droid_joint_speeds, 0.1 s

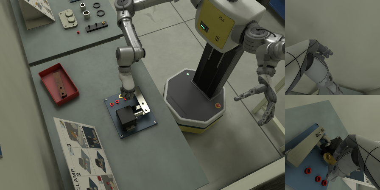R joints 68 40 -66 101 64 -52 -11, 701 -5 103, 34 -5 -94, 17 99 1, 5, tips 17 36 122, 18 67 123, 7 47 70, -11 45 62. L joints 91 122 -56 136 -112 90 -23, 447 478 442, 89 2 -45, 10 -98 15, 104, tips 9 10 133, 25 -112 135, 6 -113 135, -11 -113 131. Torso joints 717. Base. Camera 1030 559 1282, -30 -38 -87, -81 59 3

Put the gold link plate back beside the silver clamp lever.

[0.05, -0.34, -0.10, 0.08, -0.49, -0.18, 0.64, 1.00, 0.000, 0.000, 0.000, 0.000, 0.000, 0.000, 0.000, 0.000, 0.000, 0.000, 0.000, 0.000, 0.00, -0.01, 0.01, 0.01, 0.00, 0.02, 0.01, 0.00, 0.000, 0.000, 0.000, 0.000, 0.000, 0.000, 0.000, 0.000, 0.000, 0.000, 0.000, 0.000, 0.001, 0.000, 0.000, 0.00]
